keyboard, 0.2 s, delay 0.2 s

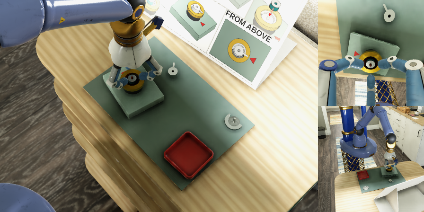R -66 861 564, -1 100 1, 31 1 -95, 33, tips 0 -25 133, 21 12 133, -22 12 133. Base. Camera 933, 0 87 49, 100 0 0

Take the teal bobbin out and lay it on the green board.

> f6 x15 thumb 0 2 0 index -3 -2 0 middle 3 -1 0
